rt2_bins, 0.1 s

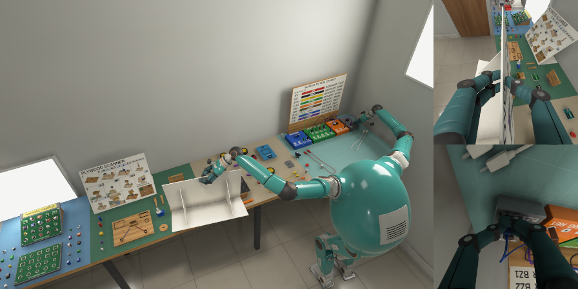R 663 -522 873, 52 9 -85, -27 96 -6, 0, tips 0 -6 142, 12 -4 141, -12 13 147. L 287 850 1216, 15 77 -62, 98 -18 2, 0, tips 0 5 145, 12 -10 145, -12 -7 145. Base. Camera -691 1020 2305, 73 -20 -66, -33 -94 -8

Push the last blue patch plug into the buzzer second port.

0 128 128 128 128 128 128 255 128 128 128 128 128 128 128 128 128 128 128 128 128 128 128 255 128 128 128 128 128 128 128 128 128 128 128 128
